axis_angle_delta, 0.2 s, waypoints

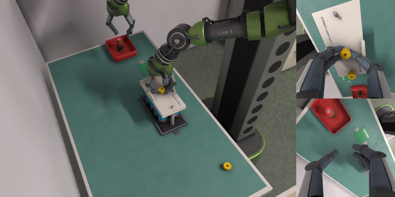R 368 -287 900, 0 0 -100, -85 53 0, 34, tips 0 -26 145, 12 25 147, -12 25 147. L 346 32 833, -2 1 -100, 95 -32 -3, 17, tips 0 19 144, 12 -16 146, -12 -14 146. Base. Camera 635 619 1557, -24 -60 -76, -90 43 -6

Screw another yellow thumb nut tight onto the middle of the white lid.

right position: 0.0 0.0 0.0; gripper: 3.4; thumb: 0.0 0.0 0.0; index: 0.0 0.0 0.0; middle: 0.0 0.0 0.0
left position: 0.2 -0.1 0.2; rotation: -0.10 -0.09 -0.99 10.5; gripper: 0.2; thumb: 0.0 -1.0 -0.3; index: 0.0 0.7 -0.2; middle: 0.0 0.4 -0.2
base: 0.0 0.0 0.0
